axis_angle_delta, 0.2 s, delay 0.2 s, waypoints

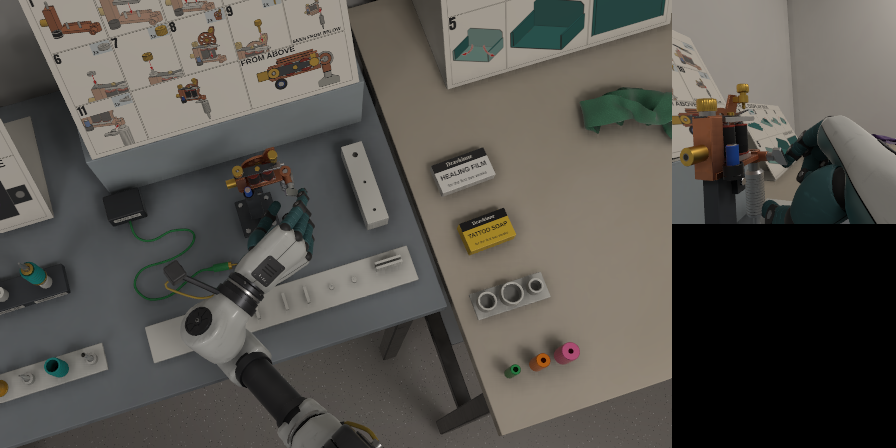R 518 -463 132, 45 -79 -43, -46 -61 65, 23, tips 15 21 124, 14 76 126, 6 44 74, -10 41 66, -21 39 59. Base. Camera 200 -208 1327, 19 -22 -96, -75 -66 0

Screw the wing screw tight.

position: 0.2 0.5 -0.2; rotation: -0.14 0.07 0.99 0.4; gripper: 2.2; thumb: 0.0 -0.2 0.0; index: 0.1 -0.1 0.0; middle: 0.0 0.0 0.0; ring: 0.0 0.0 0.0; little: 0.1 0.0 0.0
base: 0.0 0.0 0.0
